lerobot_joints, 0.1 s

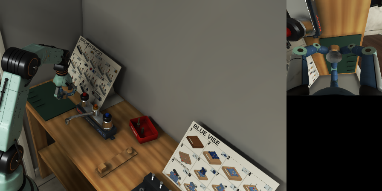R joints -32 16 99 -6 58 -107, 398 249 122, 0 0 -100, -79 62 0, 34, tips 0 -25 132, 21 13 132, -22 12 132. Torso joints 254. Base. Camera -189 -810 1125, 59 50 -63, 71 -70 11
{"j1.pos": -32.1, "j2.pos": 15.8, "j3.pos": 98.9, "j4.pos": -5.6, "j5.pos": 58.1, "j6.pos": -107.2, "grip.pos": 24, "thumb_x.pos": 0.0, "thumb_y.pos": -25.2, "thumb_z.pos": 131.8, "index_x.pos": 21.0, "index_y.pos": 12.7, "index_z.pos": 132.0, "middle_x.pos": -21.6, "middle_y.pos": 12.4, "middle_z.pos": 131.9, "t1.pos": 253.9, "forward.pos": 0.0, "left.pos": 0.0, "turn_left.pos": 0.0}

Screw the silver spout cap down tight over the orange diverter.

{"j1.pos": -27.7, "j2.pos": 13.3, "j3.pos": 96.5, "j4.pos": -4.7, "j5.pos": 62.6, "j6.pos": -118.9, "grip.pos": 14, "thumb_x.pos": 0.0, "thumb_y.pos": -16.4, "thumb_z.pos": 126.3, "index_x.pos": 8.1, "index_y.pos": 4.6, "index_z.pos": 124.1, "middle_x.pos": -7.7, "middle_y.pos": 5.3, "middle_z.pos": 124.0, "t1.pos": 253.9, "forward.pos": -0.2, "left.pos": 0.1, "turn_left.pos": 0.0}
